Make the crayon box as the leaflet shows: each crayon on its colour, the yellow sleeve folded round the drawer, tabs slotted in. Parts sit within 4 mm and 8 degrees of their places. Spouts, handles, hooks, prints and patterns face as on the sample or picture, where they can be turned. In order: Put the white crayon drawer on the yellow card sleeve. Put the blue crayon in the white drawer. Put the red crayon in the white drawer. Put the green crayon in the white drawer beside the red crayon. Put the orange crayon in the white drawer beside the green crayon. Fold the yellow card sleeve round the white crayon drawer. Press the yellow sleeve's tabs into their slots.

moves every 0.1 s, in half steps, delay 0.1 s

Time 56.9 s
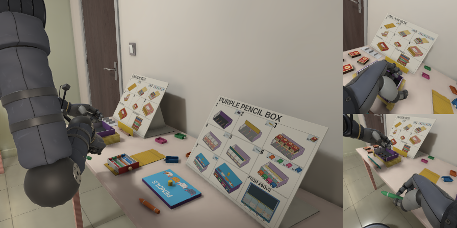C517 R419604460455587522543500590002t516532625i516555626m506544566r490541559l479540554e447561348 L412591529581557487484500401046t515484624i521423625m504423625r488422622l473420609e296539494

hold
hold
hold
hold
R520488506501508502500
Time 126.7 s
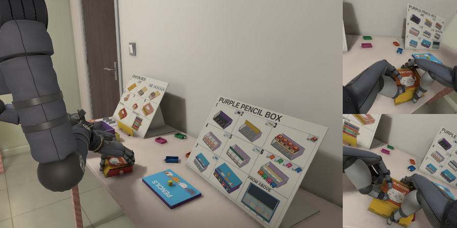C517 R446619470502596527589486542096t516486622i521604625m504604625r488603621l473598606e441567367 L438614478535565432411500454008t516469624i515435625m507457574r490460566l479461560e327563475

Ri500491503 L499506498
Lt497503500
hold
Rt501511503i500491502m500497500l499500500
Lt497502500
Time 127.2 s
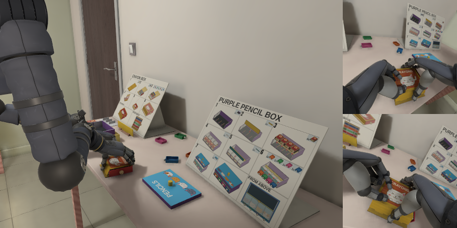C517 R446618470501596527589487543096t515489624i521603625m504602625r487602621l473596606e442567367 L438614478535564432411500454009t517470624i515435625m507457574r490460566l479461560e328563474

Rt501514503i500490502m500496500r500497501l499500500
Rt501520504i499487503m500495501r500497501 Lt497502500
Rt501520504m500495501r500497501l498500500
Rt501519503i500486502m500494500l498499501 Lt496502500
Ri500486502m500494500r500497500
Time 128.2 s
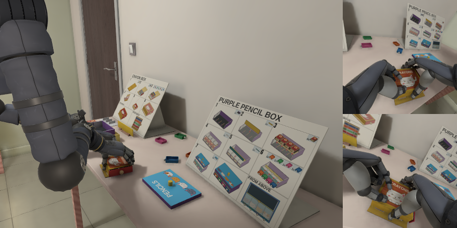C517 R446618470501596527589487543089t516495625i521599626m504599626r488599622l474594607e442567367 L438614478535564432411499454010t516472625i515436625m507457574r490460566l479461560e328563475

Rt501511502i500492501m500497500 L502506499
R497504499t501508502i500494501m500498500r500498500 L502508499
Rt501507501m500499500r500499500l498501500 L500510500t495499499
Rt501506501i500495501 L500512500
Rt501505501
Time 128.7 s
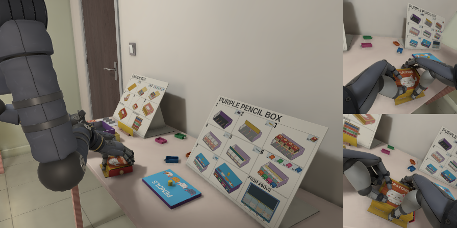C517 R446618470502596527589487543090t516494625i521600625m504599625r488599622l473595607e442567367 L438614478535564432411499454011t516472625i515436625m507457574r490460566l479461560e328563475

Rr500499500l498498501 Lt494498499
Rt500504501 Lt494497499
Rm499499500l499498501
Rt500503501l499499500
R500504500501500502500 Lt493496498
hold
R498504501l498501500 Lt493495498
Rt500503501i500496501 Lt495497499
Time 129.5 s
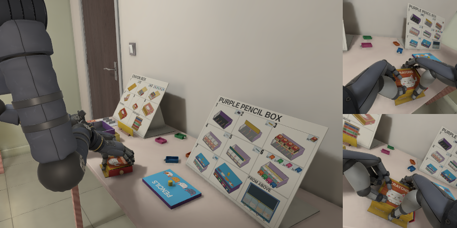C517 R446618470501596527589487543091t515493625i521600625m503600625r488600621l474595607e442567367 L438615478535564432411500454011t516472624i515436625m507457574r490460566l479461560e328563474

Rt500501500i500498500m500499500r500499500l499500500 Lt499495499i501504499l500500499
R500502500499500503500t500499500i500501500m500501500r500501500l501499500 Lt500491498i501508498m500500497r500500497l500500497
Rt500498499i500502500m500502500r500502500l501500500 Lt500488497i502511497l501500497
R500502500499500503500t500497499i500501501m500503500r500503500l500502499 Lm500500497r500500497
R501502502500500504500t500496499i500503500m500504500r500504500l500503499 Lt499496499i500503499m500500497r500500497l501499498
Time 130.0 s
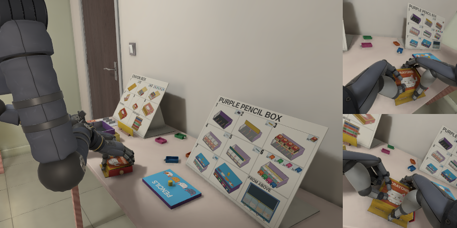C517 R446618470501596527589488543095t515492624i521602625m503601625r488601621l474596606e442567367 L438615478535564432411500454000t517465623i517442624m507456572r490460563l479461557e328563474

R503500501499498506500t500493497i500507497m500508498r500509498l499508495 L502502499t498501501i499497501m500500497l500500498
R509496488500498500500m501507498l497515490 L502500499t498504502i499495502m500500497r500500497l500500498
R520492471504502495500t500496498l498510494 L502498499t498505502i499494502m500500497r500499498l500499498
R528490450505502492500l499504498e520488450 Li499494502m500500499l500499499
R533492435505502492500l500498501e526482436 Lt498505501i499495501m500500501r500499501l500500501
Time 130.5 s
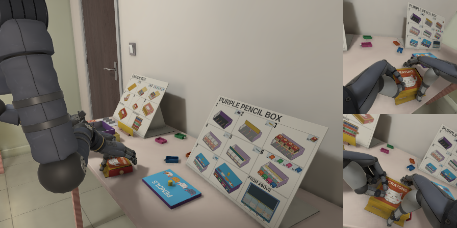C517 R447618468500596527589488543096t515485621i522609622m503610624r487610620l472608599e443566364 L438615478535564432411500454000t517463623i517444623m507456568r490460560l479461554e328563474

R539496438505502492500e526480439 L500500500i499496501m499500503r500500502
R544498454503502493500e524480455 Lt498504501i499496501r500500503l500501502
R548500487e524488485 Lm500500503l500500502
R548500517501502497500e522496512 Lr500500502
R533500527l500500501 L500502500t499502500m500500502l501500502
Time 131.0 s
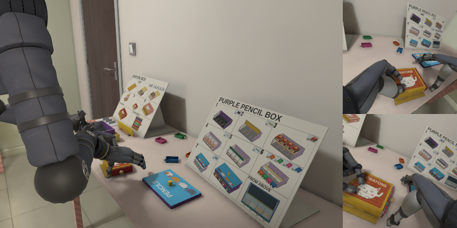C517 R459616454507595530589481541096t515484621i522610622m504611623r487611619l472608599e450561351 L438615478535565432411500454004t516467624i516439625m506456570r490459562l478460556e328563474

R512502523501500497500 Lr500500502
R497502518 Lm500500501
R494500513 Lm500500501
R495500508
R498500504 Li500498500
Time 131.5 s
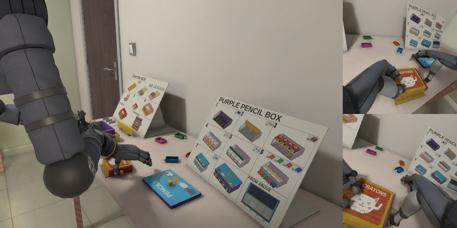C517 R463616460508595531589479541096t515484621i522610622m504611623r487611619l472608600e451563356 L438615478535565432411500454006t516468624i516439625m506457572r491459564l479461558e328563474

Lm500500501l500500501
hold
Li500499500
Lt499498500i500502500m500500499l500500499
Lt499497500i500503500m500500497r499500498l500500498
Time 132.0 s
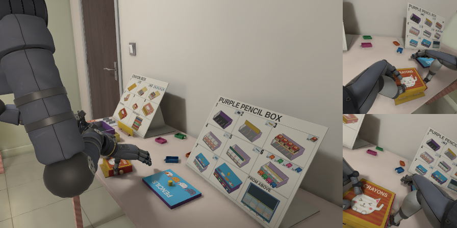C517 R462616460508595531589479541096t515484621i522610622m504611623r487611619l472608600e450563356 L438615478535565432411500454006t517468624i516438625m507457573r490459565l479461559e328563474

R499498498 Lt499497499r499500497
Lt499499500i500501500m500500497l500500498
R499500498 Lt499501500i500499500r500500498
Lr500500499
Lt498502500i499498500m500500501r500500501
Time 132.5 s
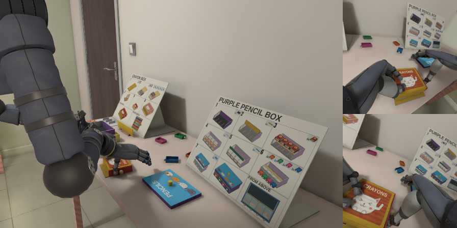C517 R462616460508595531589479541096t515484621i522610622m504611623r487611619l472608600e450563356 L438615478535565432411500454003t517466623i516440625m507456570r490459562l478460556e328563474

R502500496 L500498500t498503501l501500501
R505496490499500503500 L500492500i499498501m500500502r500500502
R505488485 L500482500l500500501
R503472482499500503500 L500472500t500502500i500498500m500501503r500500502l500500502
R502466485 L500472500m500500502r500500502
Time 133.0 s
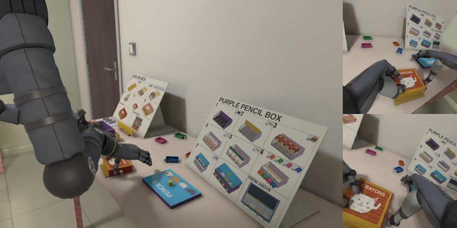C517 R463616459507595531589480541096t515484621i522610622m504611623r487611619l472608600e451562354 L438614478535565432411499454007t515469624i515438625m507457571r490460563l479460557e327563475

R500478493498498501500 L500484500m500500502r500500502l500500502
Lm499499502
Lr500500501
hold
R500492500 L499492498t500508500i499492500
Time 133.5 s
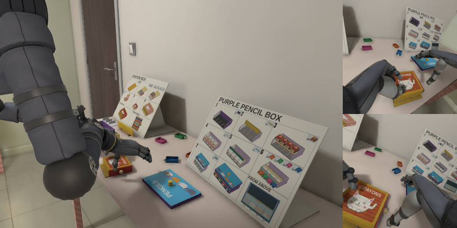C517 R463610456506595530589481541096t515484621i522610622m504611623r487611619l472608600e453561352 L438609478535565432411500454009t515470624i516436625m506456574r490460565l478461559e326562476

R500472500e510496501 L494470501t500516500i499484500
R500452496e514494496 L483450506t500523500i500477500
R497436483e515490486 L467434511t500518500i500482500
R492426468e515486474 L452424513
R489422452e513480461 L445420518i500497500
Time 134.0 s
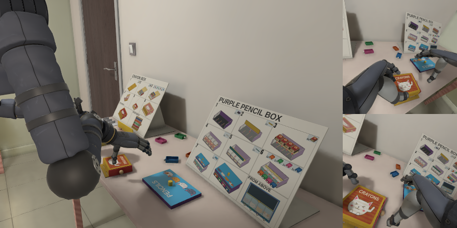C517 R463601455506595530589481541096t515484621i522610622m504611623r487611619l472608600e455559350 L434600479535565432411500454042t515492624i515414625m506456575r490460566l478461559e320560478

R487424442e512474455 L444424516
R487428442500502500500e513474457 L448430516
R490440450 L457442515
R493460466 L470460509
R496476482 L484476505
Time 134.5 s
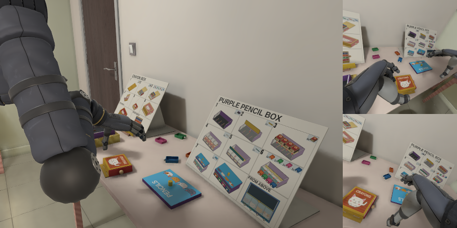C517 R460582442506595530589481541096t515484621i522610622m504611623r487611619l472608600e459553339 L421581483535565432411500454047t515496624i515411625m506456575r490460566l478461559e305551484

L494490501
hold
hold
hold
hold
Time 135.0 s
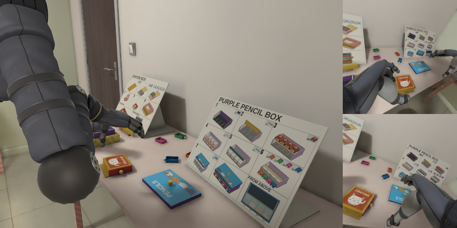C517 R459578438506595530589481541096t515484621i522610622m504611623r487611619l472608600e459552337 L418577484535565432411500454047t515496624i515411625m506456575r490460566l478461559e302550485

hold
hold
hold
hold
hold
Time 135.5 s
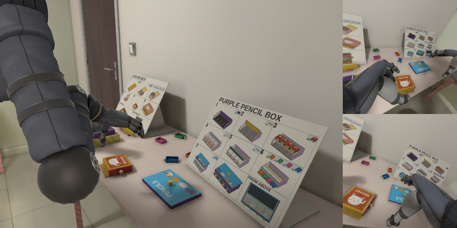C517 R459578438506595530589481541096t515484621i522610622m504611623r487611619l472608600e459552337 L418577484535565432411500454047t515496624i515411625m506456575r490460566l478461559e302550485

done
